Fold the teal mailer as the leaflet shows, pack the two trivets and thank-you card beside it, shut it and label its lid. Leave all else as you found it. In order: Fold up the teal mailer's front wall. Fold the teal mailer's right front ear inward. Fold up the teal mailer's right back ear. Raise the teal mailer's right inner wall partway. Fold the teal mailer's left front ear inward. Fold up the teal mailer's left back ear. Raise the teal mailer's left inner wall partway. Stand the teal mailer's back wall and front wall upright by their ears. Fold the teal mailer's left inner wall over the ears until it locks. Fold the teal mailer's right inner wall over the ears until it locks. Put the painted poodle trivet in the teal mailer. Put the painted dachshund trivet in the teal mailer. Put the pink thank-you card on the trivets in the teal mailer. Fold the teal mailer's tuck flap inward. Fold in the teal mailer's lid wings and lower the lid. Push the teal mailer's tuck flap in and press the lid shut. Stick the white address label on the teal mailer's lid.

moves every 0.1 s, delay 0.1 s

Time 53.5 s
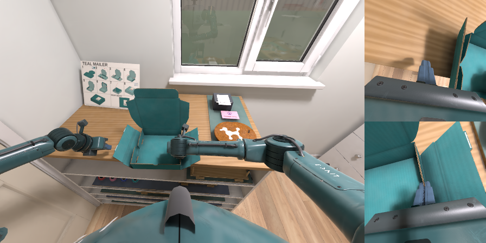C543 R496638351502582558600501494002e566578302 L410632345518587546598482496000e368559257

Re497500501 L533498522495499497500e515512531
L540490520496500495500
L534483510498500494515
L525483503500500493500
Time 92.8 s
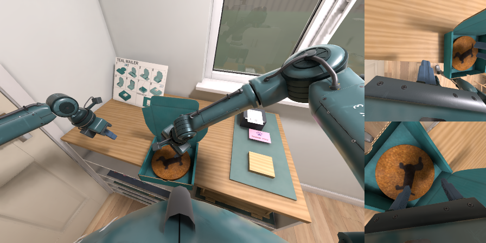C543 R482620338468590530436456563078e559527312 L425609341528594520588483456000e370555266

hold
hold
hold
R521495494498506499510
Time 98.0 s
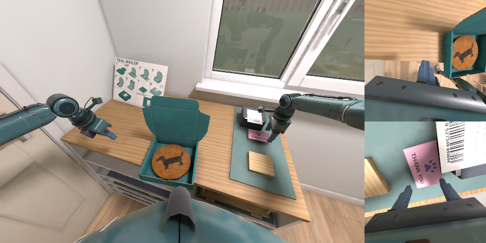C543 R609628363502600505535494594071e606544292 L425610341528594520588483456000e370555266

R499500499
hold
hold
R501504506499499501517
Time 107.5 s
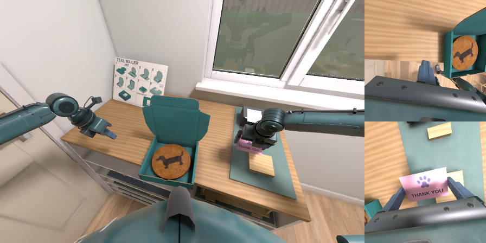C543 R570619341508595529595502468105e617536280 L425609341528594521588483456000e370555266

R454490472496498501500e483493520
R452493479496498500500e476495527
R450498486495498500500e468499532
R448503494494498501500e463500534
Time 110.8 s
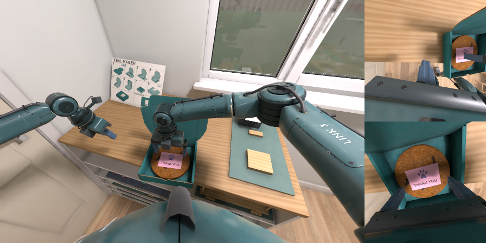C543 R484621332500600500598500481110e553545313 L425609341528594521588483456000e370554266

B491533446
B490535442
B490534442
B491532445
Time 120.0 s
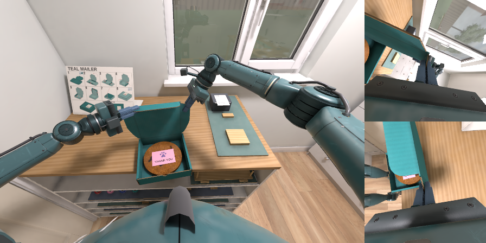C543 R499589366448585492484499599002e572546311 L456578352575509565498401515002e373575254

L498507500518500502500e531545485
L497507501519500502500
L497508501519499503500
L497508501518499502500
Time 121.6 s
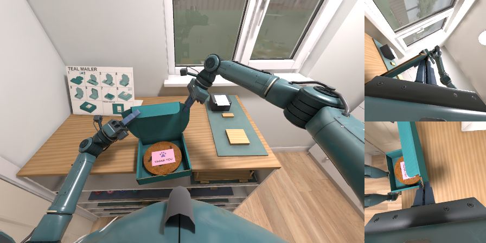C543 R499589367448585492484499599002e572546311 L456582353578465552511426433002e412610250

L484503489482500495500
L476502485483500497523
L473501484490503504500
L473497486499508512500
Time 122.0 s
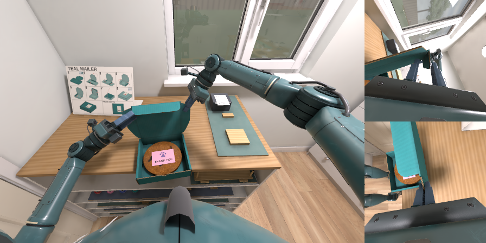C543 R499589367448585492484500599002e572546311 L450583349577475559508413451034e403607242

L475495488504510516500e467476504
L478495490505510516500e471476507
L483495493505510516500
L487494496505510517500
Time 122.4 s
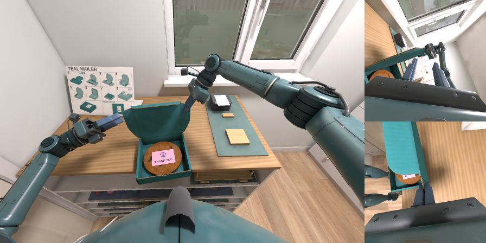C543 R499589367448585491484500599002e572546311 L440582344587490549520417448040e390598242

L491494499505510517500
L493494501505509517500
L494495503505509516500
L494495503505510516500
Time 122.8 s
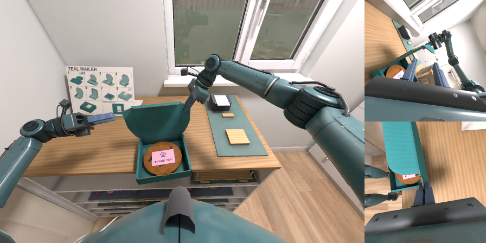C543 R499589367448585492484500599002e572546311 L435580343593509536531427439040e382590249

L494494503505510517500
L494494502505509517500
L494495502505509517500
L493495503505510517500
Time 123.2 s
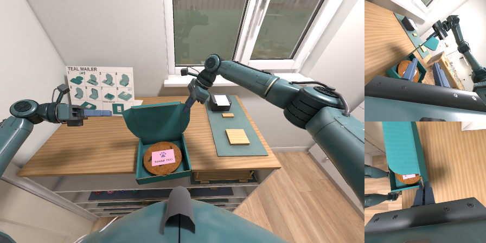C543 R499589367448585492484500599002e572546311 L432578344593529525537440429040e379582258

L493495503505510517500
L494495503505509516500
L495497504505509516500
L497499505505509517500
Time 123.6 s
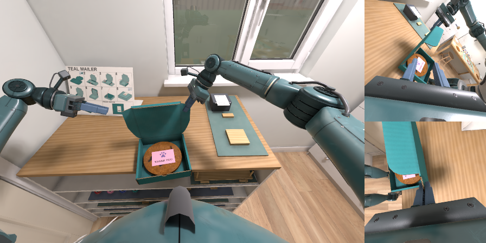C543 R499589367448585492484500599002e572546311 L429576345586549515539455420040e378574267

L501501505505510517500
L503502505505510517500
L503503505505509517500
L503503506505509517500
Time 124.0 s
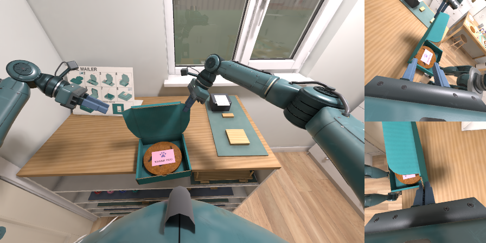C543 R499589367448585492484500599002e572546311 L429576347573568508536471411040e380569275

L504504506505509517500
L503504506505509517500
L503503506505510516500
L502502506505510516500
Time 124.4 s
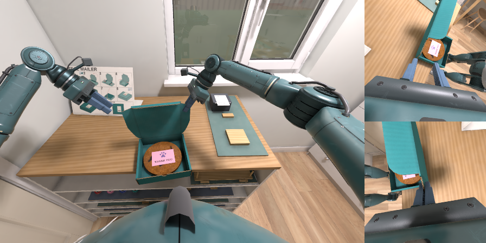C543 R499589367448585492484500599002e572546311 L430577350556583505529486405040e383565282

L503502506505509517500e504483512
L502502506505508516500e502482510
L501501504503505510500
hold
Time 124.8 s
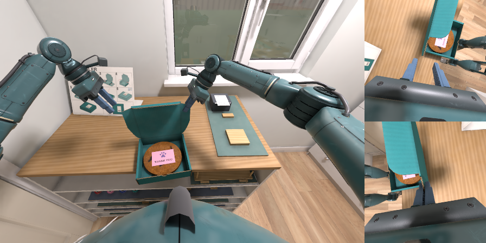C543 R499589367448585492484500599002e572546311 L431578353535594505518499402040e386559287

hold
hold
hold
L511517503501500493500
L521532505503500487490
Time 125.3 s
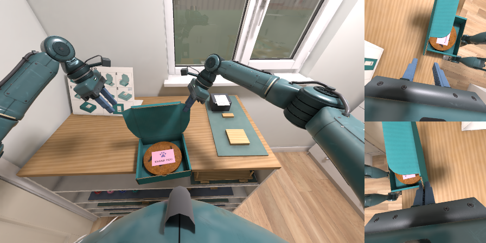C543 R499589367448585492484500599002e572546311 L431578353532594505516500401040e386558288

L524538505503500484500
L519530504503500486500
L511518502502500492500
hold
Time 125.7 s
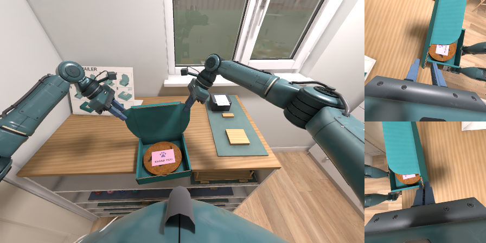C543 R499589367448585491484500599002e572546311 L439591355550586508516500401030e387568284

L501499500500500499500
L500500500500500500470
L500500500500500500500
L500500500
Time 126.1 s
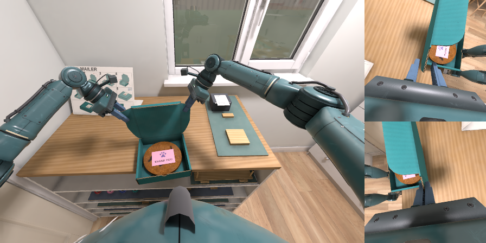C543 R499589367448585492484500599002e572546311 L440593355552585509516500401027e387569283

hold
hold
hold
R501500500500502500500 L500500500500499500500
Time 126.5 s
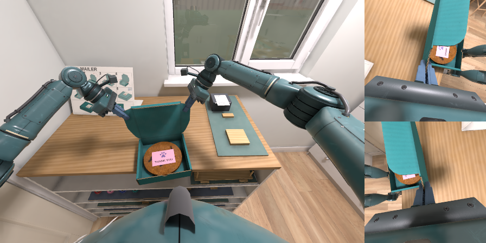C543 R499589367448585492484500599002e572546311 L440593355552585509516500401002e387569283

R501500498500508500500 L501500498501493500500
R501501496501514500500 L501500496501486500500
R501501495502517500500 L501500495502482500500
R500501495502518500500 L501500496502482500500
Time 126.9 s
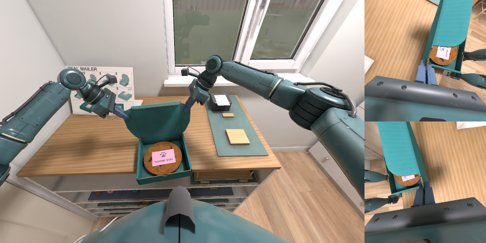C543 R499589366447585498494499600002e577546309 L441593354551585514526501403002e385570281

R500502496503518500500e518495494 L502500497503482500500
R500502497503519501500e517492494 L502501498503481500500
R500502497504519501500 L503501498504481499500
R500503498504519501500 L503501498504482499500
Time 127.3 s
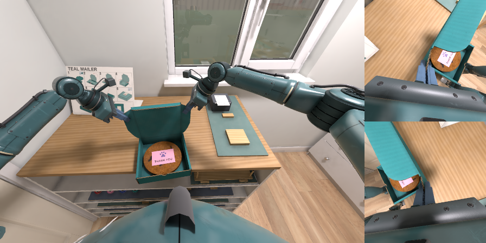C543 R499589364447584515520495598002e585545307 L441593353545584531550505414002e381571274

R499503498504518502500 L503502499505482499500
R499504499505518502500 L504502499505482499500
R499504499505519503500 L504503500505482499500
R499504499505519503500 L505503500505482498500
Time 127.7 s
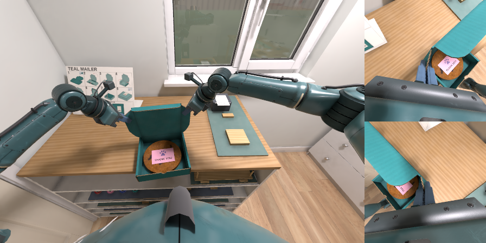C543 R499589363451581533545491589002e590543305 L443594352536580547571510430002e379572270

R498505500506519503500 L505504499505482498500
R498505500506518504500e498504501 L505504499506482498500e504509498
R497506499506518504500e495507502 L505505499506483498500
R497506499506518505500e494512502 L506505500506483497500
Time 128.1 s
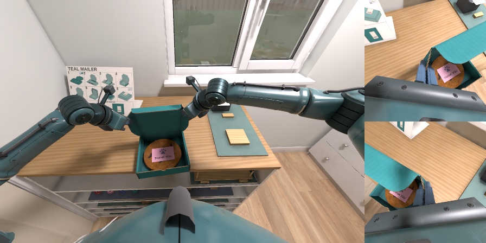C543 R499590362458575550567488573002e591544304 L444594351523575562587513452002e379576268

R496506499506518505500e491515503 L506505499506483496500
R496506499506517506500 L506506499506483496500
R496507499506517506500 L507506498506483496500
R495507498506517507500 L507507498506484496500
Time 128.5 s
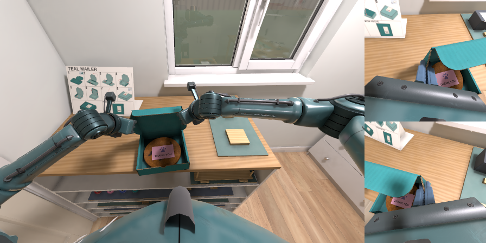C543 R499592361468568566584489553002e589549304 L446596350509566574597512477002e384582267

R495507497507517507500 L507508498507484495500
R495508496507516507500 L508508497507484495500
R495508496506516508500 L508508496507485494500
R494508495506516509500e481519502 L508509496507485494500
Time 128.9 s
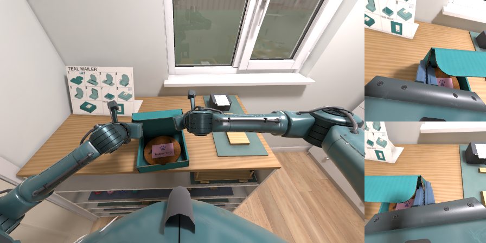C543 R498594359479558579595494529002e584557305 L448598349494557582600506503002e391592266

R494508494506515509500 L508509495507485493500
R494509492507513508500 L508511494508487494500
R496513489511508506500 L508515490511493498500
R498518485516501503500 L507520486514499502500e496507476
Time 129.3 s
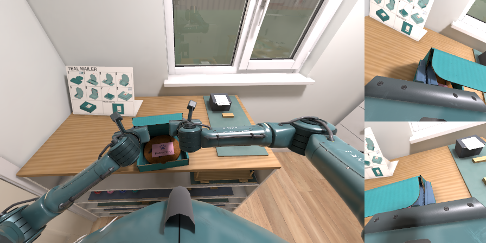C543 R497596356492548587600506506002e577565305 L449600347479546586596495526002e400600263

R499521483518497501500 L506522483516503504500
R499521482517497501500 L506523483516504505500
R499522485517497501500e495520491 L506524485516503506500
R499523487518497500500e492519491 L506526487516503507500
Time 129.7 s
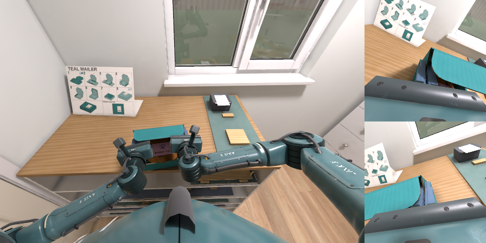C543 R498604350491524597599508507002e577575301 L450607341477522595596491525002e398602252

R499524488519497499500e490519491 L505526488516503508500
R498522488517497499500 L505525488515504507500
R497514492511498499500 L505517492509503505500
R496506496
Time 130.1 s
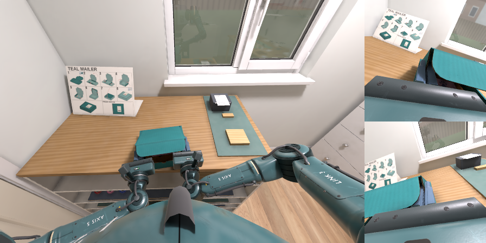C543 R499613345488497599599506512002e574583296 L451617336479495598598494520002e398604246

hold
L505503499
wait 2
R497500500 L503503499
R499500500500499498518 L501503498
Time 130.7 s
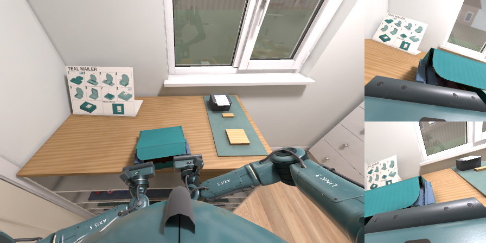C543 R500615344488493599599506513002e573584296 L451618335480491598598495520002e399605246

hold
L500503499
hold
R501501497
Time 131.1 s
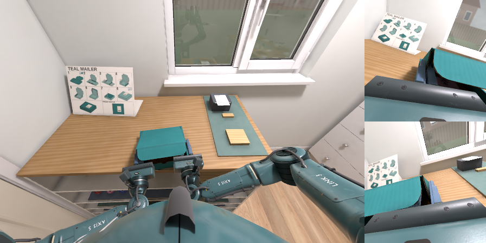C543 R499615344486493599599504514020e573584296 L451618334481492598598496519002e398604245

R504503478
R509506461499500500500
R519502470496497495500e527503487
R527496492494493489515
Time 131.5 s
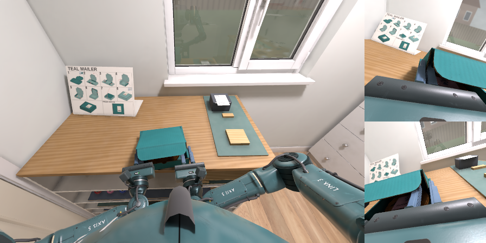C543 R502616334486495599599504515020e575587293 L451618335481492598598496519002e398604245

R528491506493491486500
R522491509492490486500
R514491512492490486500
R508491514492490486500
